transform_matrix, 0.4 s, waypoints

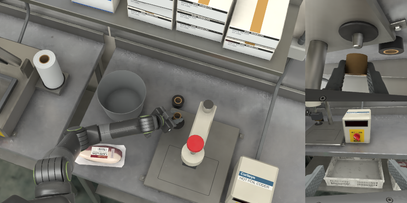R 632 -262 220, 32 88 -34, 94 -33 3, 110. L 567 558 88, 73 33 -60, -41 91 0, 34. Camera 353 -169 1809, 6 43 -90, 99 -14 0
right matrix: 0.086 0.943 0.322 0.632 0.334 -0.332 0.882 -0.262 0.939 0.032 -0.343 0.220; gripper: 0.110
left matrix: -0.544 -0.412 0.731 0.567 -0.245 0.911 0.331 0.558 -0.803 0.002 -0.597 0.088; gripper: 0.034

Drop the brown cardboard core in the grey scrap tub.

right matrix: 0.085 0.943 0.323 0.632 0.334 -0.332 0.882 -0.261 0.939 0.033 -0.343 0.220
left matrix: -0.457 -0.646 0.611 0.486 -0.385 0.763 0.518 0.598 -0.802 0.002 -0.598 0.214; gripper: 0.028
